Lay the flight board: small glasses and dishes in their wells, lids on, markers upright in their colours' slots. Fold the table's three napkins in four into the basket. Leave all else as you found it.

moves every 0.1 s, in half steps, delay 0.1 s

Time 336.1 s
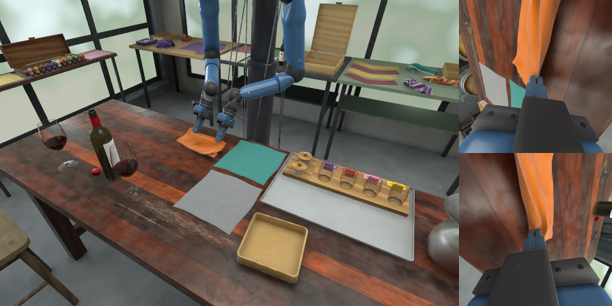C536 R457672536463579451453439437002e476605642 L487672513463579451547562563002e583605564

R509512513495500504500 L509512513495500504500
R508512511495500504500 L511512512495500504500
R509512513495500504500 L511510512497500502500
R509510513 L508508511497500502500
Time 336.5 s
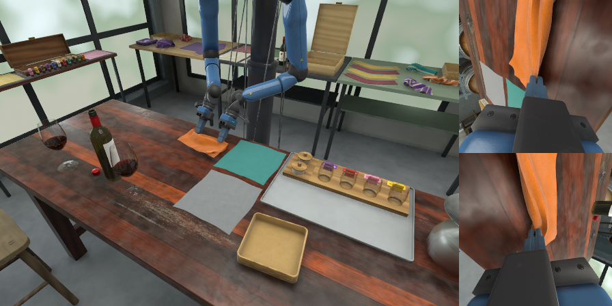C536 R459675538461576448455435439002e474604644 L490675516461576448545565561002e586604563

R505504506498500501500 L505506506
R501500502
hold
hold
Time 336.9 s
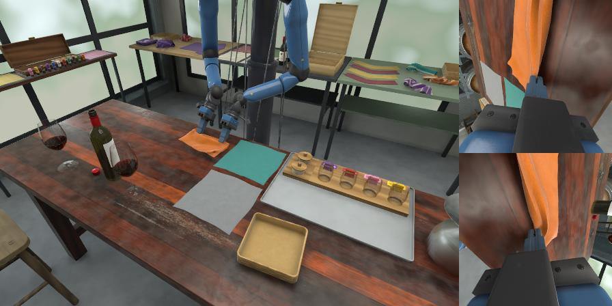C536 R461676540460574446456433440002e473604645 L491676517460574447544567560002e588603563

R497500502 L502500499
R495500504500500500507 L505498496500500500507
R496498501 L504496495
R493494498500500500514 L499494496500500500514
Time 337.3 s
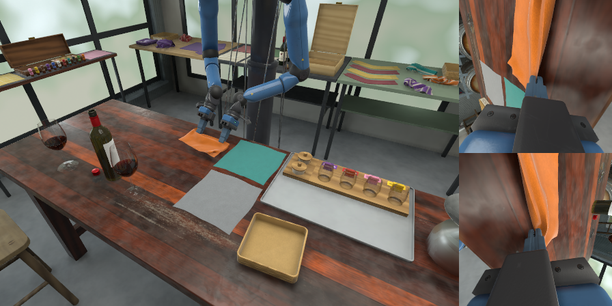C536 R460676540461575446456433440002e473604646 L491676517460574447544567560002e588603563

R494492495 L496494495
R495494494501502502522 L495494494500500500520
R497494492 L495494494
R496494495500500500500 L496494495
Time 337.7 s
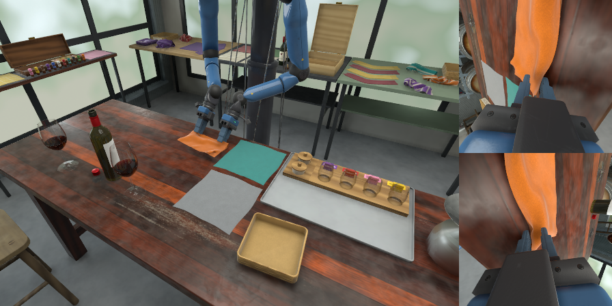C536 R459675539460575447456433440024e474604645 L490675516459574447544567560024e587603563

hold
R501498502 L500496500
R505494506 L505494506
R508492511 L511492514
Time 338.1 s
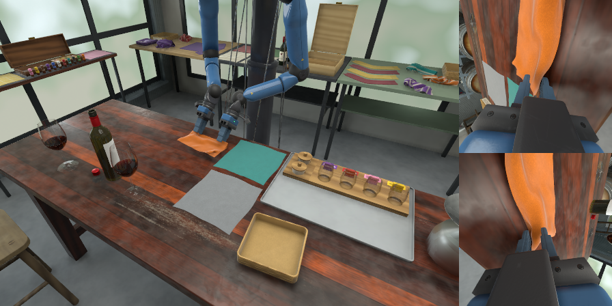C536 R459674539460575447456433440024e474604645 L490674516460574447544567560024e587604564

R512490516 L513490518
R513488518 L513486518
R510486517 L511484519502498499500
R506484518502500499503 L507480517507494500507
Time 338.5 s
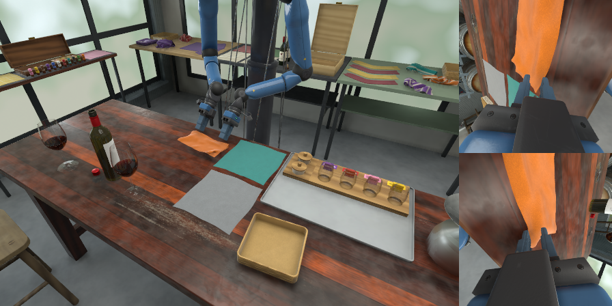C536 R461672543460575447456433440024e472603648 L493671519460575447544567560024e591602563

R501478522508500494500 L504476512514486499500
R495470524516500488504 L499474508522482499513
R488462524521500485500 L495472506524480499500
R483460525524500482506 L493470508525480497507
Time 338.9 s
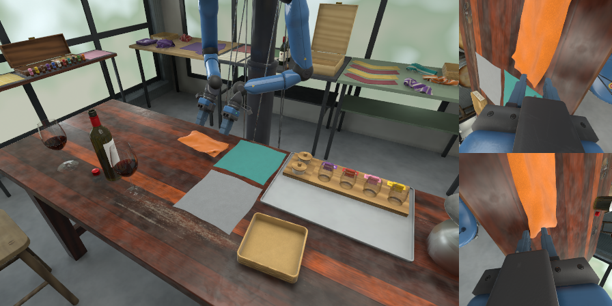C536 R461666547465581453452442435027e473602652 L493666522465581453537558572037e592602562

R479462523524500482500 L491472504525480497500
R474466519523500483500 L488476501523480498504
R472470516523500483500 L487480499522478499500
R471474514524500482505 L487484499517476500505
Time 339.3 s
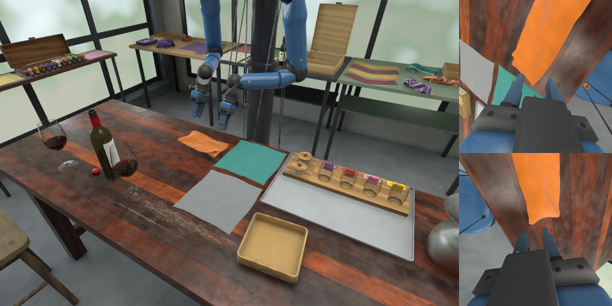C536 R456658552477592469445461426030e480602651 L491660523473589463526543587047e585604563

R468480514524502482500 L486490498514474499500
R467482512524502482500 L486492498512472499504
R467480512524500482500 L488494497512470499500
R468480514524500485503 L486496495512470499504
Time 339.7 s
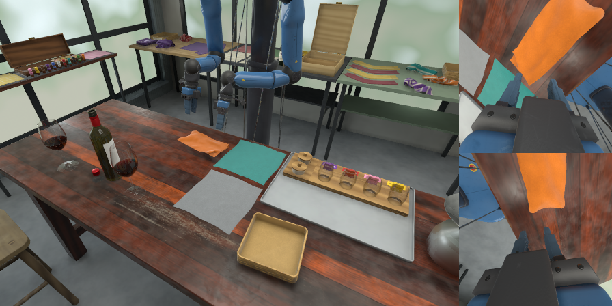C536 R449653555490599486441483421035e483605640 L488658523481593469507533594056e578606562

R471484511521500487500 L484496495512470499500
R477488509516500488500 L482496496512470499504
R486492505510500493500 L482498496510470500500
L483498497510470500505
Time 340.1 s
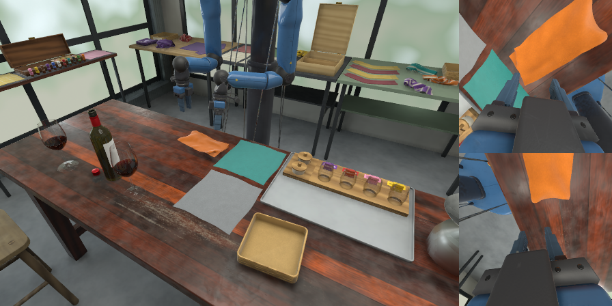C536 R443650557500600499441499420038e480607628 L485657521488596473484525596064e569607560

L483498497513470501500
L482498496513472501504
L482498496512472499500
L482498496512470499504
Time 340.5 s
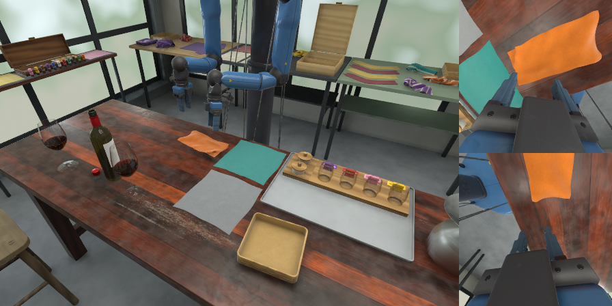C536 R443650558500600500441500420038e479607627 L481657521493598480463516592073e562607558

L482498496512470499500
L482496496512470499505
L482496496510470500500
L480498497510472500504
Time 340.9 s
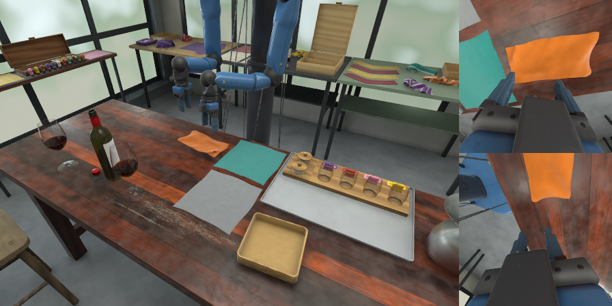C536 R443650558500600500441500420038e479607627 L477656520498599487443509581082e554606555

L480498497512472499500
L482498496513470501504
L482496496511470502500
L483496497510474500500
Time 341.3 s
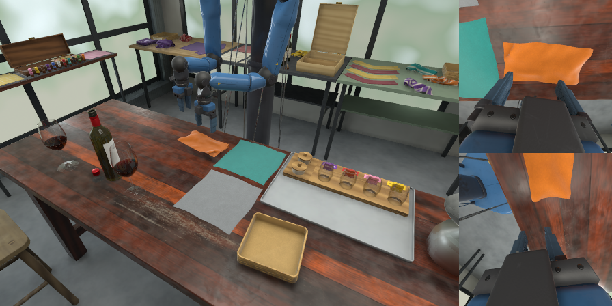C536 R443650558500600500441500420038e479607627 L473656519499600496426502567090e547605552

L492498499506486498500
L497498500
hold
hold
L498512501
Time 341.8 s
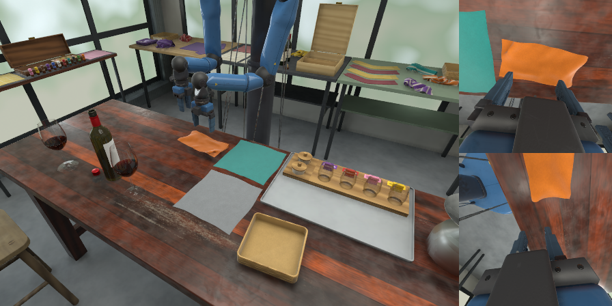C536 R443650558500600500441500420038e479607627 L471656518500600500420501560090e544605550

L496526505
L493538508
L493546508
L493548508
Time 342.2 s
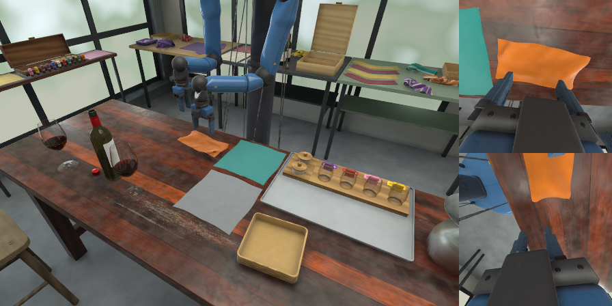C536 R443650558500600500441500420038e479607627 L470661519500600500420501560090e544604550

L493546508
L495538506
L498528504
L498520501
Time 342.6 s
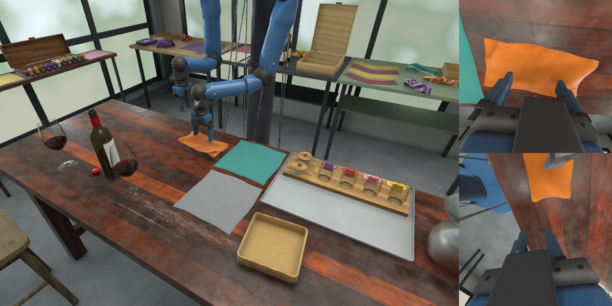C536 R443650558500600500441500420038e479607627 L469671521501600500420501560090e542604550

L498516501
L498516501
L498516501
L500516500
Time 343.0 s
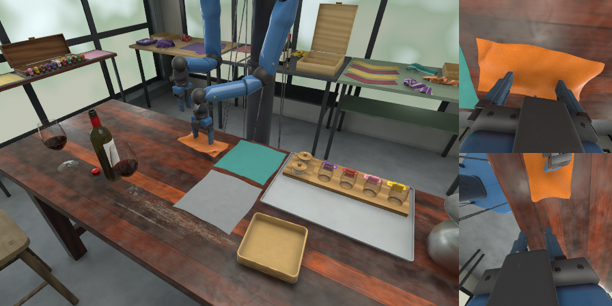C536 R443650558500600500441500420038e479607627 L468675521500600499420501560090e542604550

L500514500
L500508500
hold
hold
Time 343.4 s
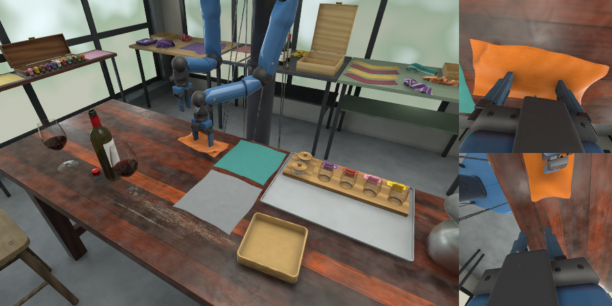C536 R443650558500600500441500420038e479607627 L468678521500600500420501560090e541604550

hold
L503502500
L503504500
L500504500
L499504498
L500504500
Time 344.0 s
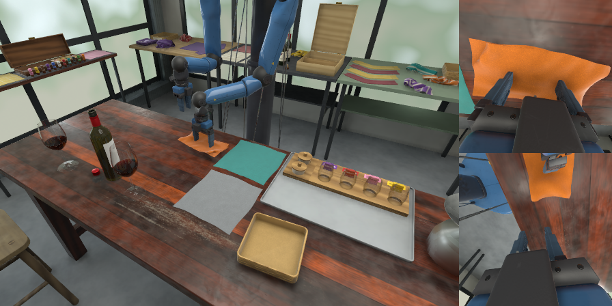C536 R443650558500600500441500420038e479607627 L468679521500600500420501560090e541604550

hold
L500504500500498500500
L500506500500498500495
hold
hold
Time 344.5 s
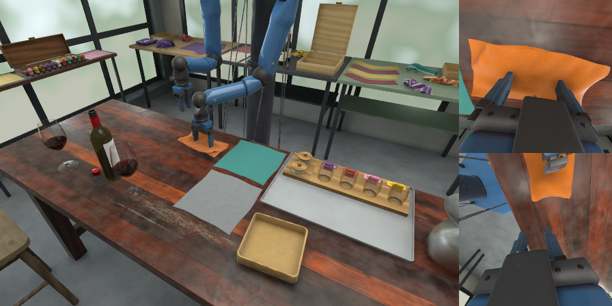C536 R443650558500600500441500420038e479607627 L468679521500600500420500559090e541604550

hold
hold
L502508499
L502508499500500500495
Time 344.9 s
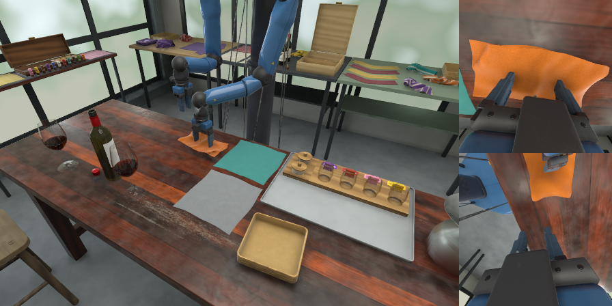C536 R443650558500600500441500420038e479607627 L468679521500600500420500559085e541604550

hold
L501506502500500500494
hold
L500508500
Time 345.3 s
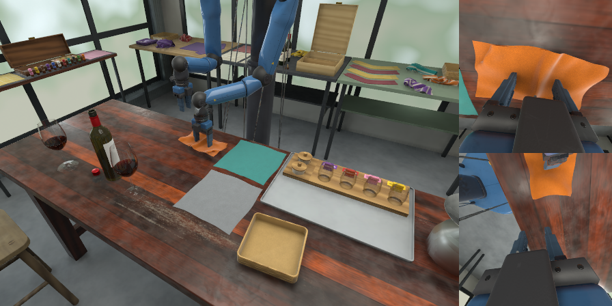C536 R443650558500600500441500420038e479607627 L468679521500600500420500559075e541604549

hold
L503508500500500500495
hold
L502506499500500500494
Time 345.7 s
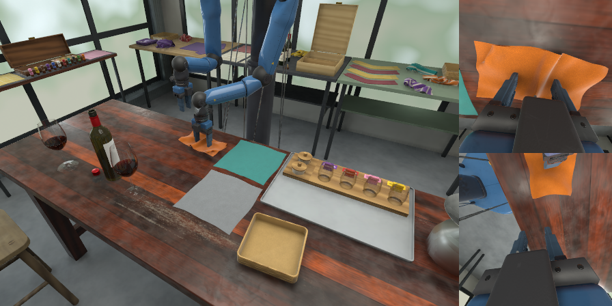C536 R443650558500600500441500420038e479607627 L468679521499600500420500559070e541604549

L502508499
hold
hold
L500508500500500500495
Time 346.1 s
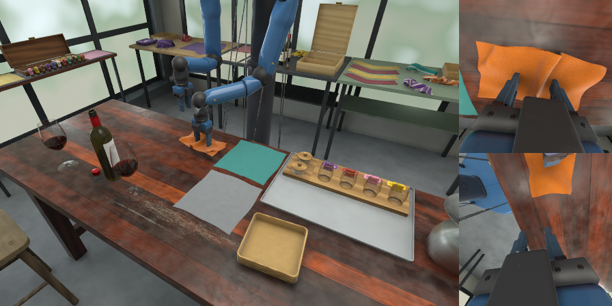C536 R443650558500600500441500420038e479607627 L468679521499600500420500559065e541604549

hold
L502508499500500500495
hold
L503506500500500500494
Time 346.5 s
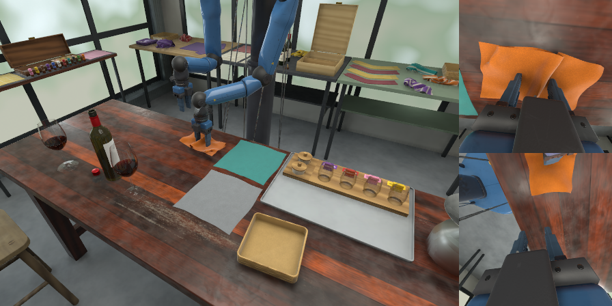C536 R443650558500600500441500420038e479607627 L468679521499600500420500559055e541604549

hold
L500508500
hold
L502508499500500500495
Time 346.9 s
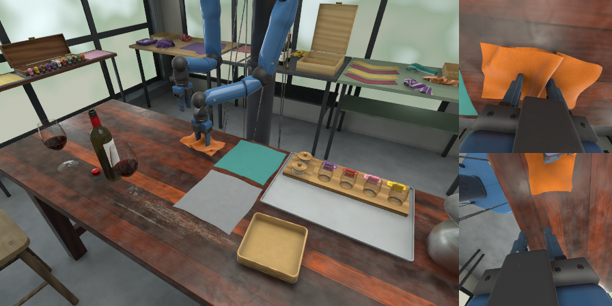C536 R443650558500600500441500420038e479607627 L468679521500600500419500559050e541604549

hold
L500508500500500500495
hold
L502508499500502500494
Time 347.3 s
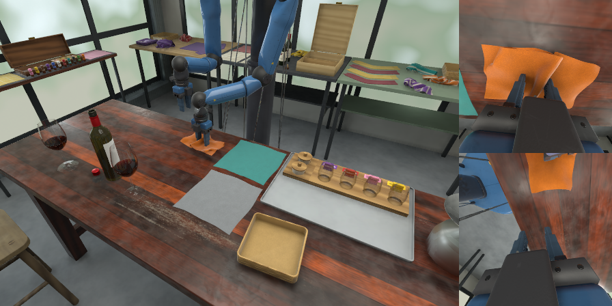C536 R443650558500600500441500420038e479607627 L468679521500600500419500559041e541604549

hold
L503510500500500500495
L500508500
L500508500500500500494
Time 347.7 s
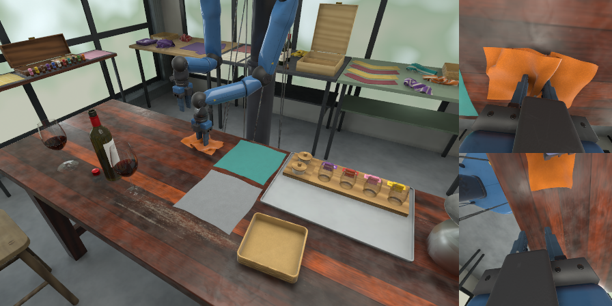C536 R443650558500600500441500420038e479607627 L468679521499600499420500560031e541604549

hold
L503510500500500500494
hold
L502508499502500499494
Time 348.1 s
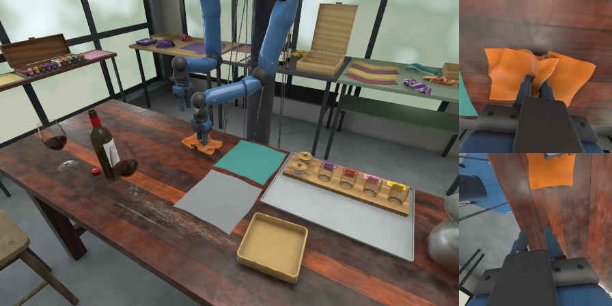C536 R443650558500600500441500420038e479607627 L467679520499600499420500560020e540604549

hold
L500510500500500500495
hold
L502508499500500500495
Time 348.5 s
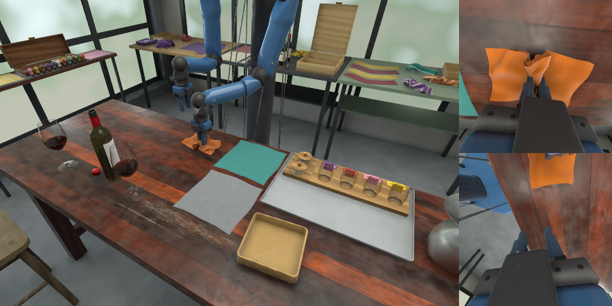C536 R443650558500600500441500420038e479607627 L467679520500600500420500560012e540604549

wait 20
L500510500
hold
L500508500
hold
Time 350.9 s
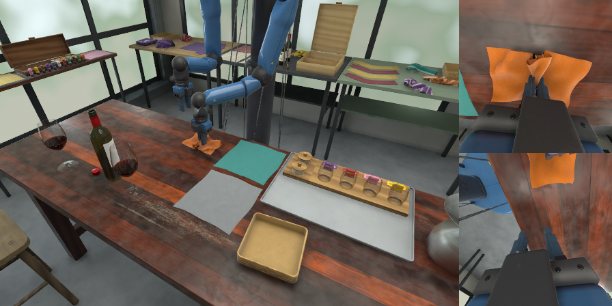C536 R444650558500600500441500420038e479607627 L467679520500600500420500560007e540603549

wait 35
L500500500
hold
L500500500
L500496500
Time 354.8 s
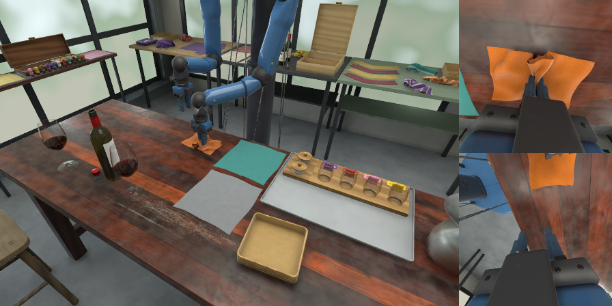C536 R443650558500600500441500420038e479607627 L467679520500600500420500560007e540604549

L500492500
L500492500
L500496500
hold
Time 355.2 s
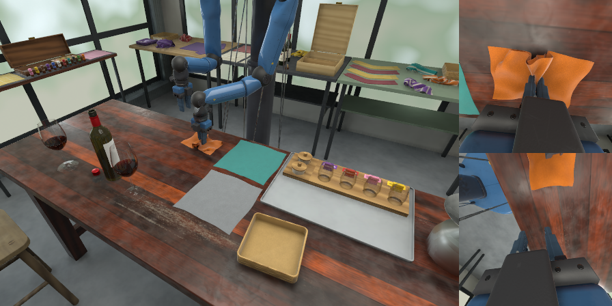C536 R443650558500600500441500420038e479607627 L467678520500600500420500560006e541604549

hold
hold
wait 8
L501490502
L501482502
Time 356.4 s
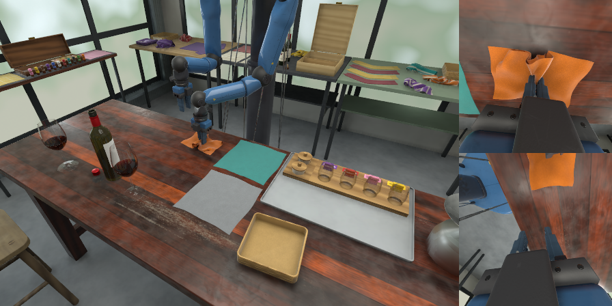C536 R443650558500600500441500420038e479607627 L467678520500600500420500560006e541604549

L500480500
L500478500
L500478500
L500478500
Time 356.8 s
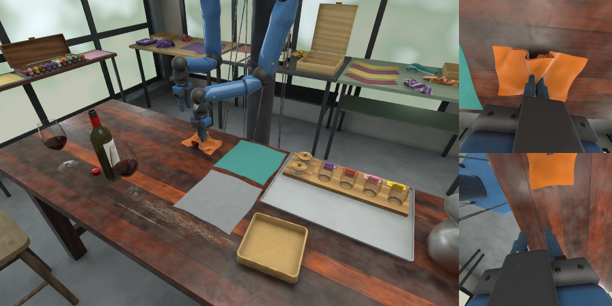C536 R443650558500600500441500420038e479607627 L467673520500600500420500560006e541604549

L500478500
L500478500
L500478500
L500480500
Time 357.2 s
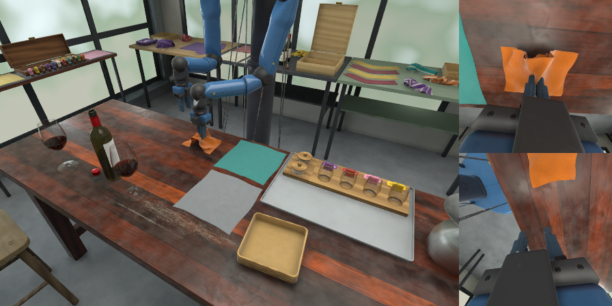C536 R443650558500600500441500420038e479607627 L467669520500600500420500560006e542604550

hold
hold
hold
hold
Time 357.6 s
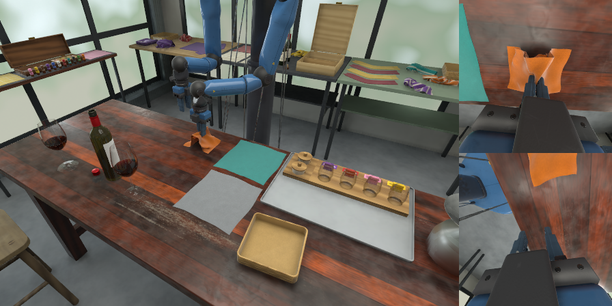C536 R443650558500600500441500420038e479607627 L467666520500600500420500560006e542604550

L500486500
L499474498500502500500
L499466498499504498500
L499460498499504498500
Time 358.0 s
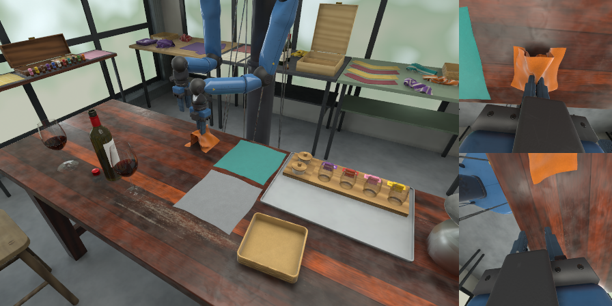C536 R443650558500600500441500420038e479607627 L467662520500600500420500561006e542604550

L498458497500504500500
L498460494500504500500
L497460490500506500500
L497458485498508501500
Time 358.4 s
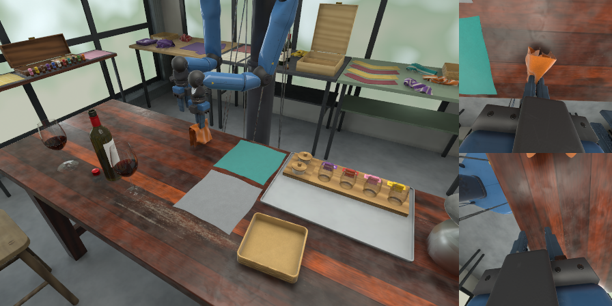C536 R443650558500600500441500420038e479607627 L467653519500600499423500563006e541604549

L495456474496516501500
L494454465491524502500
L494454458488526501500
L494456455490528500500
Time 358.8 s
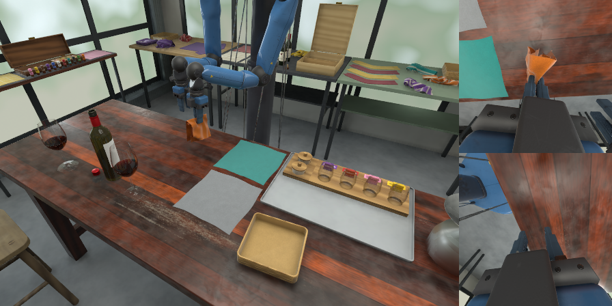C536 R443650558500600500441500420038e479607627 L466643513498600495432502574006e538603547

L493458453491528502500
L494460458491526502500
L495466466491520502500
L497476475494514502500
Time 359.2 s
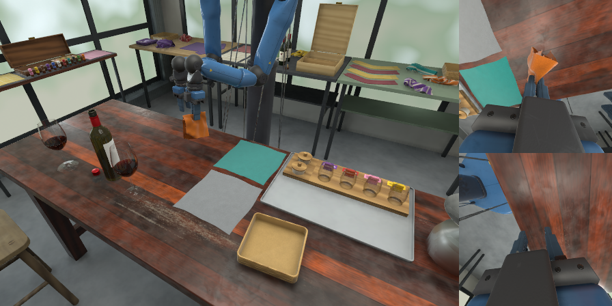C536 R443650557500600500441500420038e479607627 L464634503495599489448507585006e535601544

L499488488
hold
hold
hold
